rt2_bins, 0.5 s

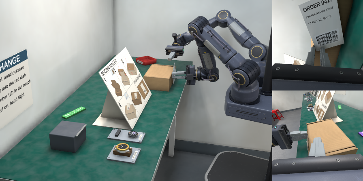R 555 9 129, -10 95 -28, 100 8 -5, 0. L 478 122 69, 96 25 -12, -12 -2 -99, 13. Base. Camera -223 1899 766, 44 -81 -39, -88 -48 0

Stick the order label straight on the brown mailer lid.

0 110 120 132 168 122 157 254 128 128 128 128 128 128 225 128 128 128
